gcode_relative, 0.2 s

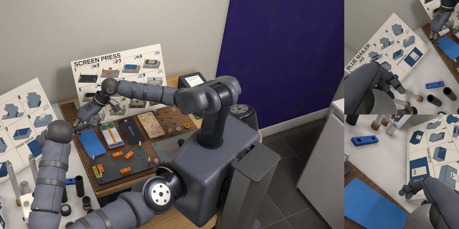R 620 37 74, 5 0 -100, 28 96 2, 81, tips 15 -2 126, 24 93 126, 6 95 125, -10 41 66, -21 39 60. L 401 310 321, -1 0 -100, -97 25 0, 14, tips 15 -27 124, 15 -67 125, 6 -43 74, -10 -40 66, -21 -39 60. Base. Camera -383 739 1311, 46 -57 -68, -73 -67 7

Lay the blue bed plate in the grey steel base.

T1 G91 G1 X10.7 Y0.2 Z-4.8 A0.0 B0.0 C0.0 S81.4
